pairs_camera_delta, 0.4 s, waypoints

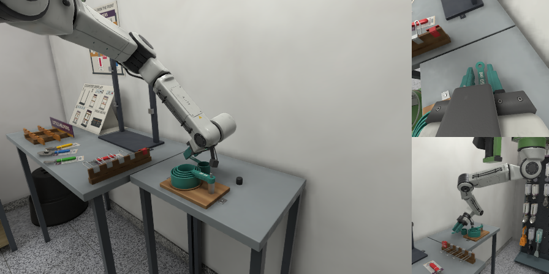R -58 66 860, -47 43 77, 78 -20 59, 32. Base. Camera 388, -1 -95 -32

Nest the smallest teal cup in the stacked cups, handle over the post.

position x=+0 y=+2 z=+1 rotation rx=-0.2 ry=+0.0 rz=-0.3 grip=-7 | base forward=+0 left=+0 turn_left=+0.0
